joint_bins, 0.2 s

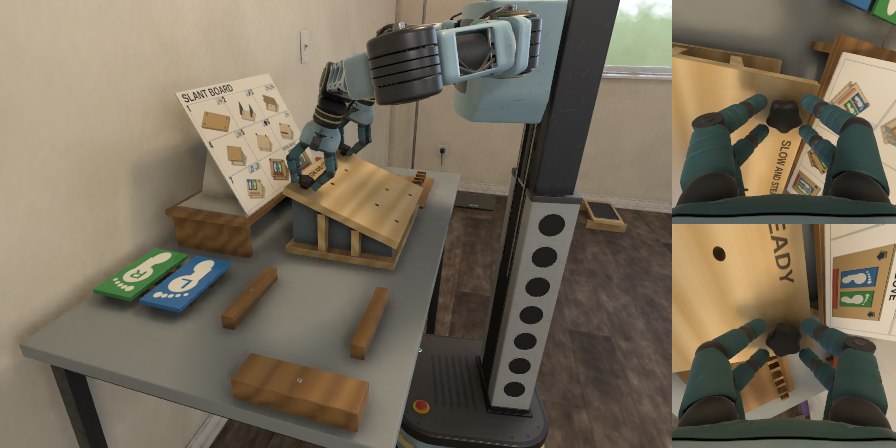R joints 87 44 -102 132 -122 84 -67, 395 -122 184, 34 -6 -94, 87 -36 34, 33, tips 18 -24 131, 19 24 131, -19 25 131, -19 -24 131. L joints 85 56 -99 126 -118 71 75, 447 163 184, 33 -6 -94, 94 1 33, 32, tips 19 24 131, 19 -24 131, -19 -25 132, -19 25 131. Torso joints 737. Base. Camera 249 1072 499, 13 -90 -42, -99 -15 0

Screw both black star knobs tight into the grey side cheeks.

140 125 117 128 132 121 43 74 128 128 128 128 128 128 128 128 128 128 128 128 121 130 136 129 126 130 215 73 128 128 128 128 128 128 128 128 128 128 128 128 128 128 128 128
